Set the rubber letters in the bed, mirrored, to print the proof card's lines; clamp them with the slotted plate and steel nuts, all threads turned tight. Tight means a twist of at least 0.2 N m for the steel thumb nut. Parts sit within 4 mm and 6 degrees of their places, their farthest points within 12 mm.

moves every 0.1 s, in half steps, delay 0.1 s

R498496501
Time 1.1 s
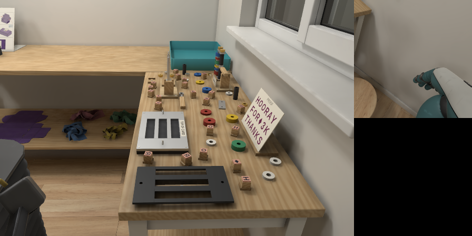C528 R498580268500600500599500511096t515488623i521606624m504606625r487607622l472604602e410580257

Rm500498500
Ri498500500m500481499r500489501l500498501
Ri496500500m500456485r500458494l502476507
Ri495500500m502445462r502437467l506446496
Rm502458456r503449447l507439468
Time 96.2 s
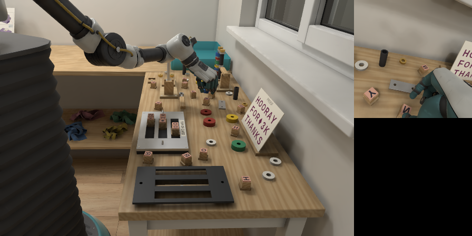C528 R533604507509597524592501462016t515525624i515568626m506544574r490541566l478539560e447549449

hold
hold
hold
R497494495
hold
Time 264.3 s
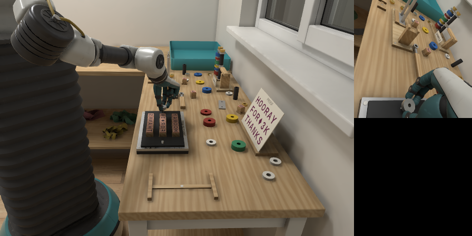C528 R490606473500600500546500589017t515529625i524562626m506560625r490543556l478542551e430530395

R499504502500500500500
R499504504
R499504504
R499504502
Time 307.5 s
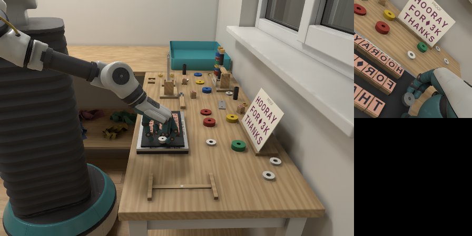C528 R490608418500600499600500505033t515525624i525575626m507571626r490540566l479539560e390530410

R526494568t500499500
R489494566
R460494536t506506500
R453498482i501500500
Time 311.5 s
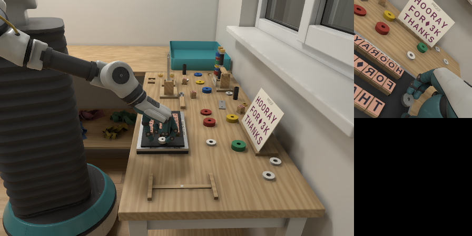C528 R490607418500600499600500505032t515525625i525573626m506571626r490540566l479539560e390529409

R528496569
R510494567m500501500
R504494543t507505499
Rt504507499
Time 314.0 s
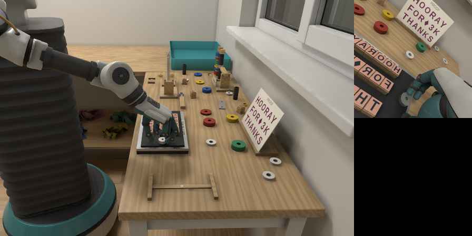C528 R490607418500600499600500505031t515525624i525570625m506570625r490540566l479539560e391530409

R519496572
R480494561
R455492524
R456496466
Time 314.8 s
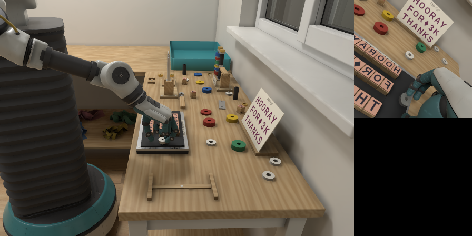C528 R490607418500600499600500505030t515524624i524568625m506570625r490540566l479539560e391530409

R519498572
R480494561
R455494526t511505500
R457496469
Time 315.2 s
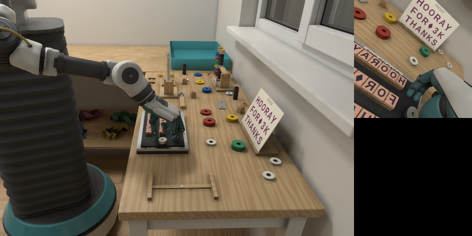C528 R493608426500600499600501505033t512521625i524569625m506569625r490540566l479539560e392538415

R482496434t501501500
R518500439t499500500
R540504476m499496499
R540506535i499500500m500499500
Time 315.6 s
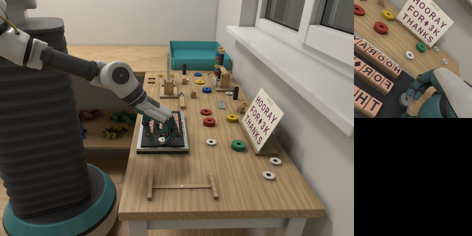C528 R490607418500600499600500505030t516525624i524569625m506570625r490540566l479539560e391529409

R519496572
R480494561
R455492526t508507500
R458496467
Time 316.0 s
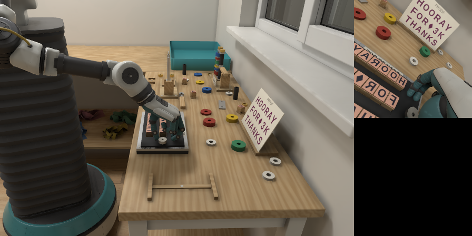C528 R494608426500600499600500505033t513521624i523569625m506569625r490540566l479539560e392538416

R479496438500498500500t501501500
R504502457499492502500
R520506504499482502500t500499500m499495499
R517510520499470504500m500499499
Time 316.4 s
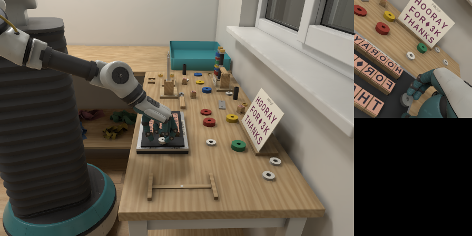C528 R490607419501600499600499508030t515525624i524569625m506570626r490540566l479539560e390529409

R508508517501464502500
R502502507499460502500i501504501m500501500
R501494504500460500500i500501500
R498494501500460500500
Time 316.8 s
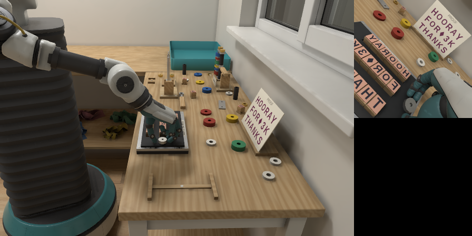C528 R492609422499600499595501531030t515524624i523569625m506569625r490540566l479539560e394531411

R497494503500460500500
R499496502500464500500
R499496502500470500500
R499496502500478500500
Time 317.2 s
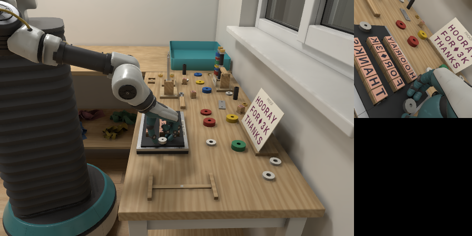C528 R492609422500600499583501555030t515524624i523570625m506569625r490540566l479539560e399529412

R499496504500484500500
R499496504500490500500
hold
R498496501
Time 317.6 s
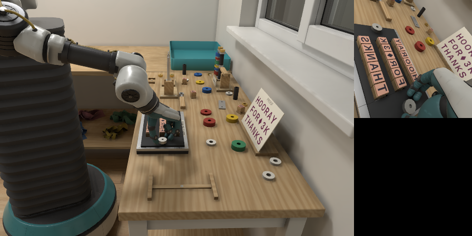C528 R492609422500600500576500565030t515524624i523570625m506569625r490540566l479539560e401530413

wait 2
R500498500t500505500i500496500m500495500
hold
R499498502i500496500m500495500
Rt500504500i500496500m500495500
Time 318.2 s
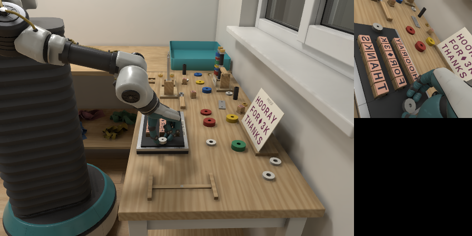C528 R492609421500600500576501565024t515527624i523567625m506566625r490540566l479539560e402530414

Rt500499500i500496500m500495500
R498498501500504500500i500496500m501500500
R498498501500514500500t500507498i500498499m500497498
R498498501498526499500t502523493i499493497m499491496r500500498l500500498
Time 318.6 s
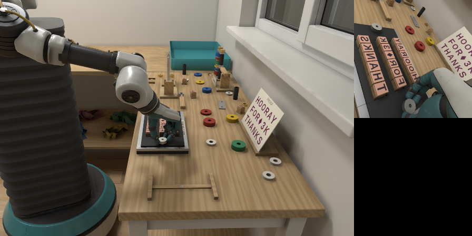C528 R492609422500600500577500564021t515527625i524563625m507563626r490540566l479539560e402530414

R498496501498538499500t504533487i498486495m499484493r500500497
R498496501500544500500t503527490i498487496m499487495l501500497
R499496502500546500500r500500497
R499496502500546500500t506528489i497485495m499485494r500500497l501501497
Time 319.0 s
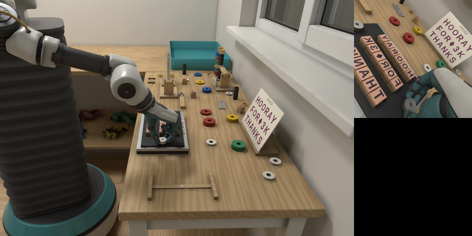C528 R492609421499600500591501542016t512531624i524562625m506562625r490540563l479539557e397530411

R499496502498544499500t509531486i497484494m500484492
R499496502498542499500t510533485m500482491r500500497l500500498
R499496502500540500500t511533485l500500498
R499496502501536498500r500501497l500500498
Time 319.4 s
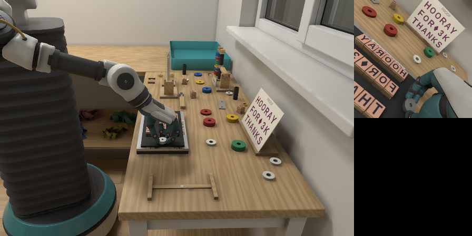C528 R492609421499600499599501513015t510532623i524561625m508562625r490540560l479540554e392533412

R499496502500534500500t513533485l500501498
R499496502498530499500
R499496504500522500500t514533485r499501498l500501499
R499496504500514500500
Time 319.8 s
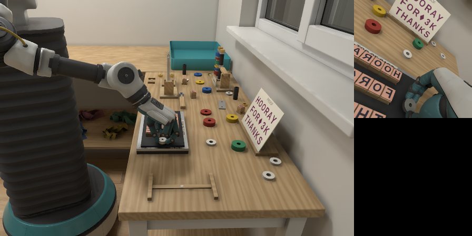C528 R492609421500600499600500491015t510532623i524561625m509562625r490541558l479541552e390537415

R499496502500512500500
R499496502500512500500t516534484r500502499l500501499
R499496502500510500500
R499496502500510500500
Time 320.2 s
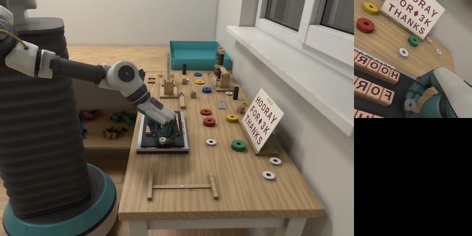C528 R492609421500600500599500484015t510532623i524561625m509562625r490543556l478542551e390539416

R499496504500510500500t517534484i497484494m496481490
R499496504498512499500
R499496502498512499500
R501494504500510500500t517534484i496482493m501487494
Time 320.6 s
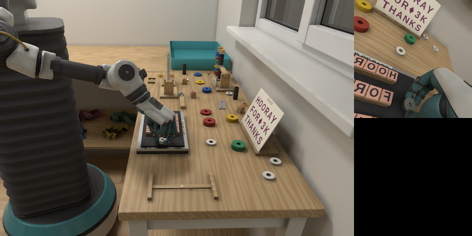C528 R492609421500600499597500477013t511532623i525562625m503558623r490543556l478542551e390540417

R503494505500510500500i495481492m502490495
R502496507500512500500
R502496507500518500500
R502496507500524500500
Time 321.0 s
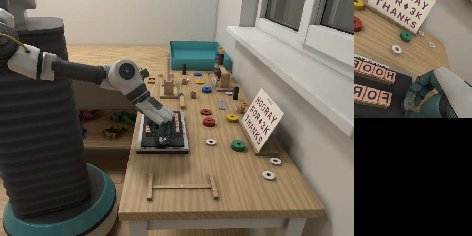C528 R491609421500600499595500470013t512533623i525563625m505558623r490543556l478542551e390541418

R501496502500498500500t517533484i496479491
hold
hold
hold
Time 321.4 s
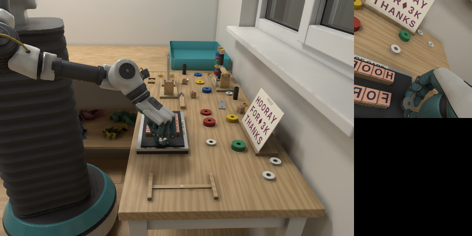C528 R491609420500600499595500470013t514532624i525563625m505557623r490543556l478542551e390542418

Ri495478491m500491496
R501498502500500500500
hold
Rt515534483i494477490m501492496
hold
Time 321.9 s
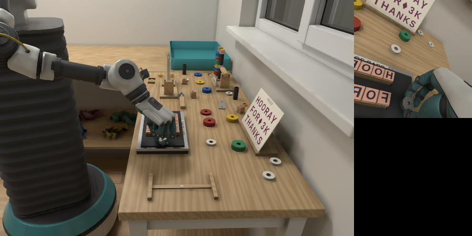C528 R491609420500600499596500470012t514532624i526563625m505556623r490543556l478542551e390541418

R501496504t514532485m500493497
Rt507516494i498488496m500497498
Rt498499500i502499500m499502501
Rt497497500i502501500m500506502
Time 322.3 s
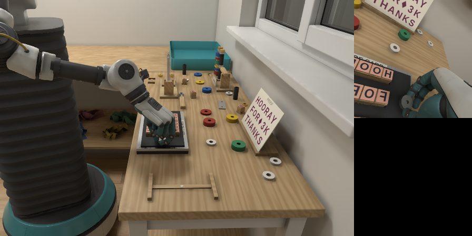C528 R491609419500600499595500470011t517533623i523565626m505553621r490543556l478542551e390541417

Rt498495500i502503500m499507502
Rt500491500i501508499m500513501r500498502l500499502
Rt501491500i500507499m501515501r500499504
Rt501494501i499502500m501513502r500498507l501498506
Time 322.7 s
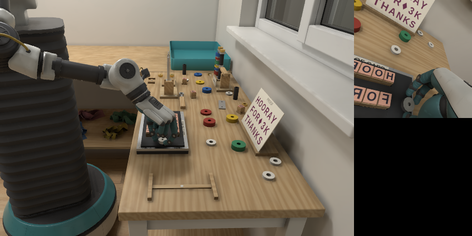C528 R492609421500600499595500470028t514525624i526571625m505564624r490542557l478542552e390541418

Rt501499500m501504501l500499503
R499486502r500500504l501498504
R499468502t500502500i499499500r500500502l501499503
R513446498501490502500r500500502l501499503
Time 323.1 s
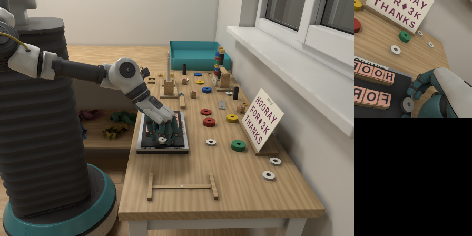C528 R492608421500600499595500470034t515522624i525571625m506572625r490541563l478539557e390541418

R534430491507472506500
R544426486509456511500r500500502l500500501
R539438480509450513500r500499501
R533446478508450515500
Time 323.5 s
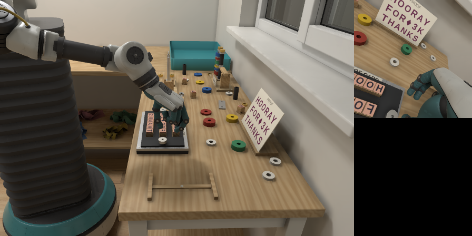C528 R498595418494600502599506491033t515523624i524571625m506571625r490541565l479539559e396528410

R526450481508450515500
R513446483508446515500
R499448481506444516500
R492446477505444518500
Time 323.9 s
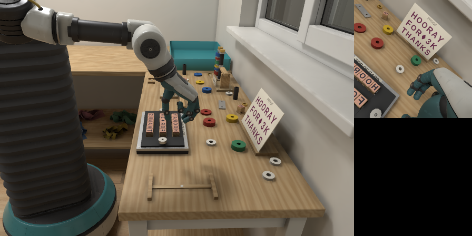C528 R502585414483598504595516527033t515523624i524571625m506571625r490540566l479539559e407522412

R478446477503440520500
R463444477501438519500
R458452479499448516500
R463464485499464512500
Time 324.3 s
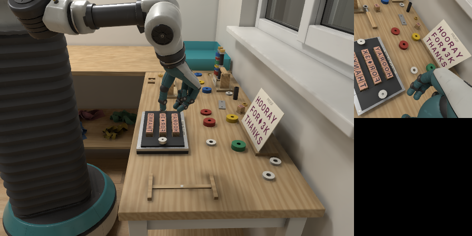C528 R497575408470595496573526563033t515523624i524571625m506571625r490540566l479539559e419520419

R475482493498482508500
hold
hold
R495496503
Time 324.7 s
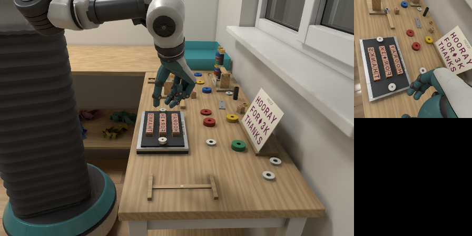C528 R494572406467594491564529571033t515523624i524571625m506571625r490540566l479539559e422518420

hold
hold
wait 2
R495496503
R494496505
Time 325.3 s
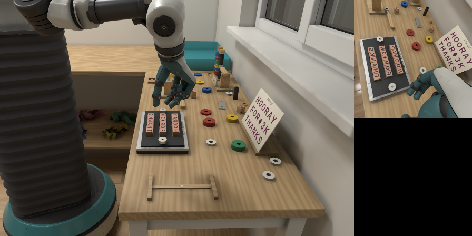C528 R494572406467594491564530571033t515523624i524571625m506571625r490540566l479539559e422518420

hold
hold
hold
hold
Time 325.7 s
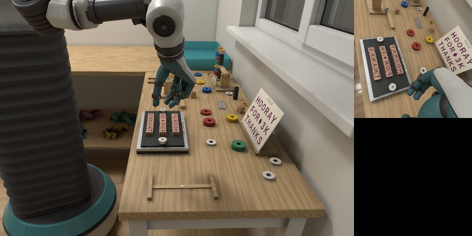C528 R494572406467594491564530571033t515523624i524571625m506571625r490540566l479539559e421518420

hold
hold
hold
hold
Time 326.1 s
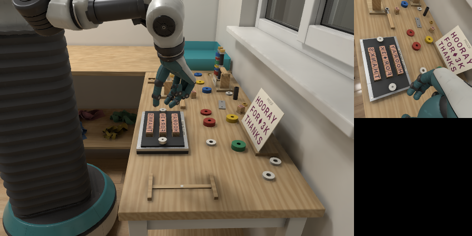C528 R494572406467594491564530571033t515523624i524571625m506571625r490540566l479539559e421518420

hold
hold
hold
hold
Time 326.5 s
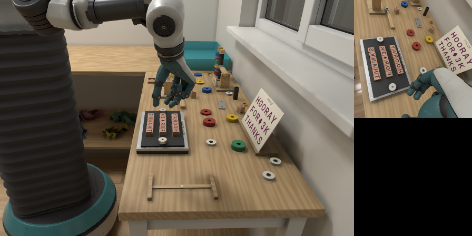C528 R494572406467594491564530571033t515523624i524571625m506571625r490540566l479539559e421518420

done
